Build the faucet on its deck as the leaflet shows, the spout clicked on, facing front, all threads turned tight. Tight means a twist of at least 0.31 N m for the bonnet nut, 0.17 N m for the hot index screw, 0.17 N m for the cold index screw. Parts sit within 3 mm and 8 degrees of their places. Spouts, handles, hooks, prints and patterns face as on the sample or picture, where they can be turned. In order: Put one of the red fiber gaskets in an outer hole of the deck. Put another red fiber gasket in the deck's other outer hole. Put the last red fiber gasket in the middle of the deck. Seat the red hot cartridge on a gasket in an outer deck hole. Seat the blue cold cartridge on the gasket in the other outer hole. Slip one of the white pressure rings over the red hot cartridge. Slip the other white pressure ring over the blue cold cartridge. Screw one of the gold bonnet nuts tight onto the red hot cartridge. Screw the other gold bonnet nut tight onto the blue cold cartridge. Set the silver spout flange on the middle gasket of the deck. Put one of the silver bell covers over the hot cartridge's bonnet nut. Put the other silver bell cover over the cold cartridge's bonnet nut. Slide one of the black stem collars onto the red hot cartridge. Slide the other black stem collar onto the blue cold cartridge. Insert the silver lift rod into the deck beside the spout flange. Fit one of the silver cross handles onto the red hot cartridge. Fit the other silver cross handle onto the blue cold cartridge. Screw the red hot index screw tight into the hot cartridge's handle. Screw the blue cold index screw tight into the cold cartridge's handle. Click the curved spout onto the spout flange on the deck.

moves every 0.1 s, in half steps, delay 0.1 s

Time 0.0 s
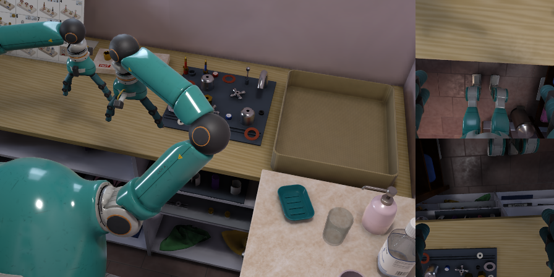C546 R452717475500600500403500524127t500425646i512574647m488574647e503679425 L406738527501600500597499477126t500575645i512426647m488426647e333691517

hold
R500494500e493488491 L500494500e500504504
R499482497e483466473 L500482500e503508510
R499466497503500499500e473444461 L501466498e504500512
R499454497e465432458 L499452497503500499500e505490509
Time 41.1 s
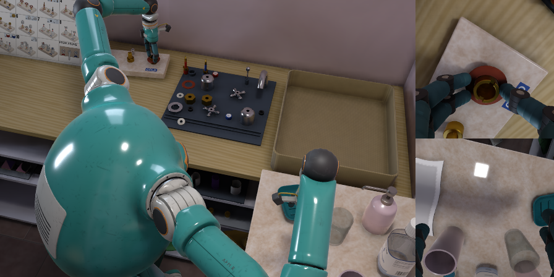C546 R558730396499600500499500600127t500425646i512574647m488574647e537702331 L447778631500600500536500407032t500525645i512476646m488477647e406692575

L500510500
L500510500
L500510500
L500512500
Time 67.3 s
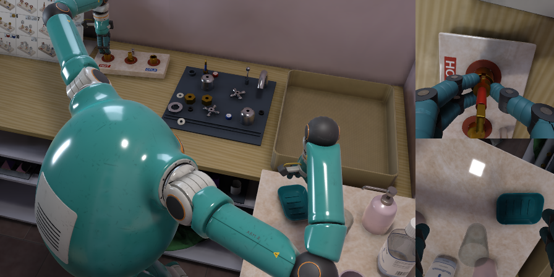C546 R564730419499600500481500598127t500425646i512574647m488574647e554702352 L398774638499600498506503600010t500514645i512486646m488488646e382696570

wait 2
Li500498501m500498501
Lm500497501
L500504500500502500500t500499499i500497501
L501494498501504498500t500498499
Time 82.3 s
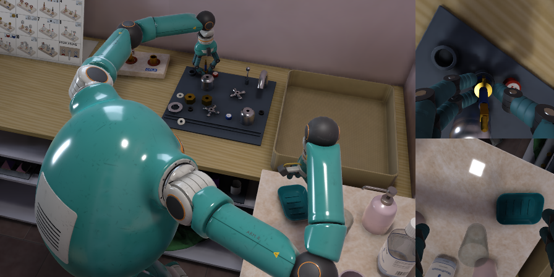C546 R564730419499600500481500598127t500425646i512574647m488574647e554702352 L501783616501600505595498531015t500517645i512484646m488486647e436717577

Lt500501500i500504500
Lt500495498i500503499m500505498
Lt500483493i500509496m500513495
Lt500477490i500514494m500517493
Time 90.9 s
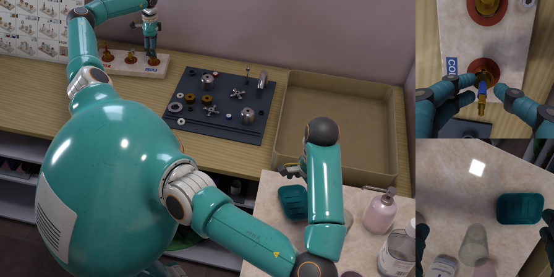C546 R564730419499600500481500598127t500425646i512574647m488574647e554702352 L447772632500600500512500599020t500519645i512482647m488482646e398704577

L500510500
hold
hold
Lt500496500i500505500m500505500
hold
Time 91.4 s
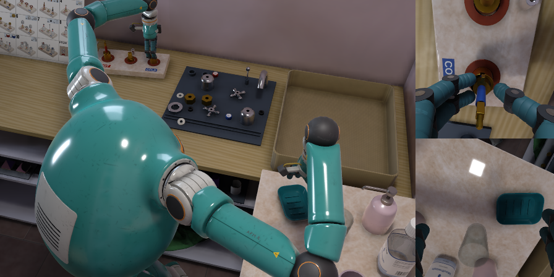C546 R564730419499600500481500598127t500425646i512574647m488574647e554702352 L447774632501600500511500599020t500519645i512482647m488482646e398704577

Li500505500
Lt500496501i500499500m500499500
Lt500501500i500501499m500501499
Lt500496498i500505498m500505498
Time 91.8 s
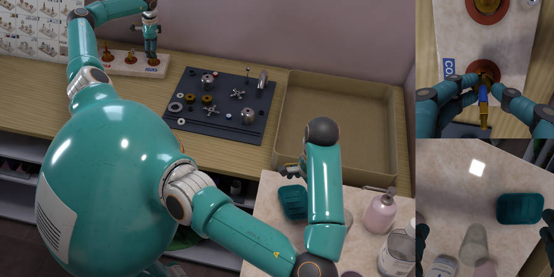C546 R564730419499600500481500598127t500425646i512574647m488574647e554702352 L447774632501600500511500599014t500515646i512484647m488484647e398704577

Lt500492496i500510497m500509497
Lt500488495i500511497m500511497
Lm500509497
Li500510496
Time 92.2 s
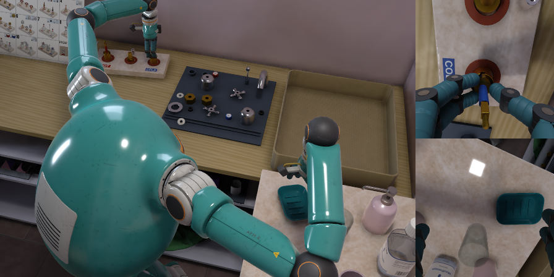C546 R564730419499600500481500598127t500425646i512574647m488574647e554702352 L447774632501600500511500599005t500510643i512488646m488489645e398704577

Lm500507497
Lt500493497
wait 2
L499502502500496500500
L499502502500494500500
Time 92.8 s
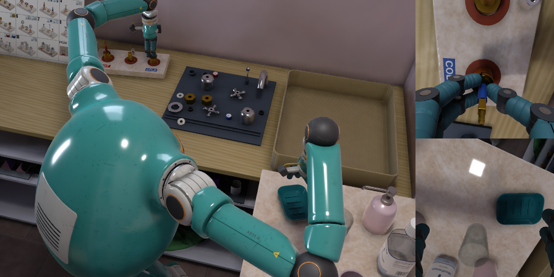C546 R564730419499600500481500598127t500425646i512574647m488574647e554702352 L447774632501600500510500599004t500509643i512488646m488489646e398704577

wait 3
Lt500497499i500505498m500504498
Lt500503501i500499500m500499500
Lt500508503i500496501m500495501
Lt500509503i500495501m500494501
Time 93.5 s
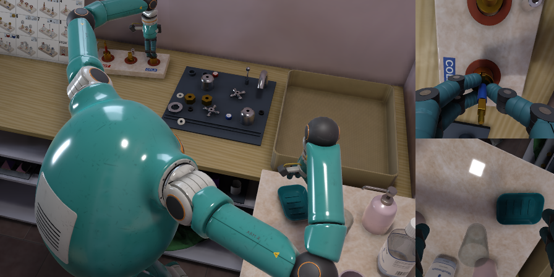C546 R564730419499600500481500598127t500425646i512574647m488574647e554702352 L447774632501600500509500600005t500510643i512488646m488488646e398704577

Lt500508502i500495501m500494501
Lt500503500
Lm500499500
L501498498t500499500
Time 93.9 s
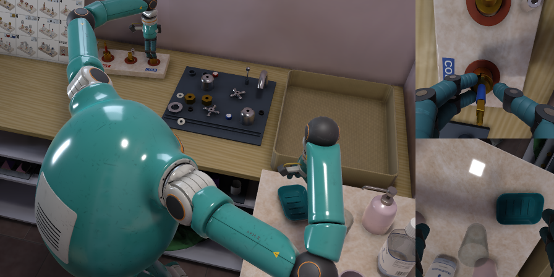C546 R564730419499600500481500598127t500425646i512574647m488574647e554702352 L447774632501600500509500600018t500518645i512483647m488483647e398704577

L501496498m500501500
L500492500
L500492500499502502500i500501500
L500492500499506502500
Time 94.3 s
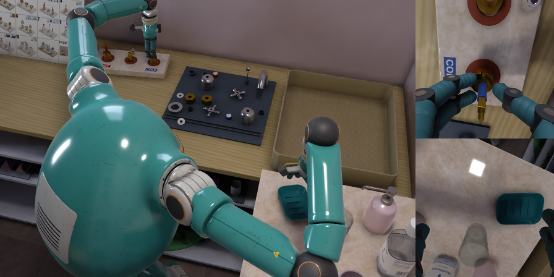C546 R564730419499600500481500598127t500425646i512574647m488574647e554702352 L447773632500600500509500600018t500518646i512483647m488483646e398704577

hold
L500498500
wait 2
Lt500503501i500497501m500497501
Lt500516504i500483504m500484504
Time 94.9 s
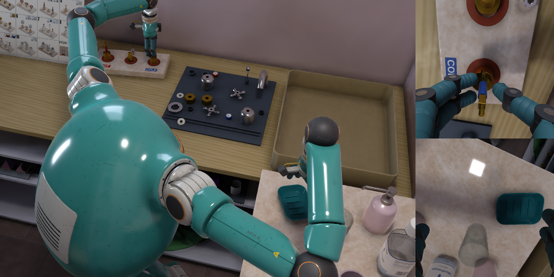C546 R564730419499600500481500598127t500425646i512574647m488574647e554702352 L447772632500600500511500599018t500518646i512483647m488483647e398704577

Lt500535505i500466504m500464505
Lt500549500i500451500m500455501
Lt500540497i500461497m500458496
Lt500523496i500473495m500473495
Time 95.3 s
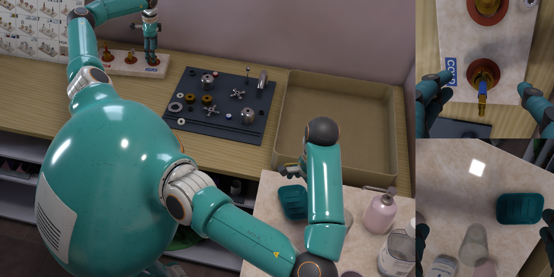C546 R564730419499600500481500598127t500425646i512574647m488574647e554702352 L447772632500600500511500599107t500563649i512439650m488440650e398704577

Lt500512496i500487496m500486496
hold
hold
L500476500
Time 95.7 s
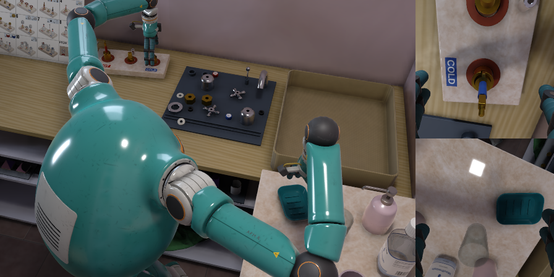C546 R564730419499600500481500598127t500425646i512574647m488574647e554702352 L447772632500600500511500599126t500575646i512426647m488426647e398704577

L500450500
L502426494
L508416481500504500500t500495500i500505500m500504500
L519432447503518499500t500487500i500512500m500512500
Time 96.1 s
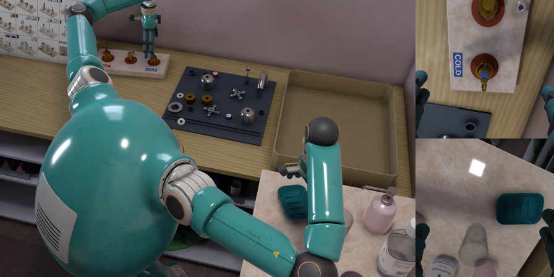C546 R564730419499600500481500598127t500425646i512574647m488574647e554702352 L448758630500600500512500599126t500574645i512427647m488427647e397699576

L532460412504532500500i500512500m500512500
L540482393507544499500t500490500i500511500m500511500
L541494389509550499500t500493500i500511500m500511500
L542500387509556499500t500494500i500512500m500511500
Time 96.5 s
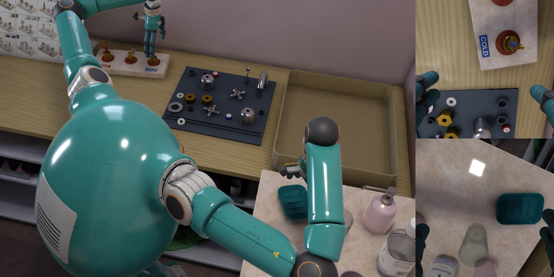C546 R564730419499600500481500598127t500425646i512574647m488574647e554702352 L456752609501600506541494591101t500560646i512442647m488442647e389693572

L542502387510560502500t500495500i500511500m500511500
L542502387512562503500t500494500i500511498m500511499
L542504387511564505500t500493500i500512493m500511494
L542512387510566506500t500492500i500512489m500512490e529508514
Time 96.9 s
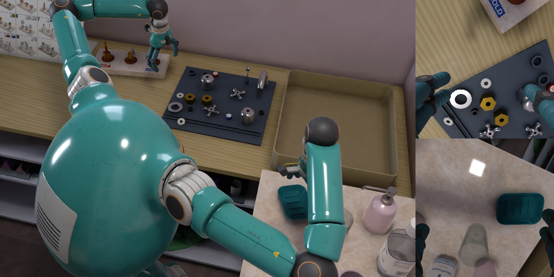C546 R564730419499600500481500598127t500425646i512574647m488574647e554702352 L465753585503599514578489562080t500553646i512457645m488456645e389692572

L541520389512566507500t500491499i500512486m500513485
L540532393514566508500t500491495i500511490m500511489
L537546399513564510500t500491492i500510494m500510493
L534564412513562512500t500491489i500503498m500503498
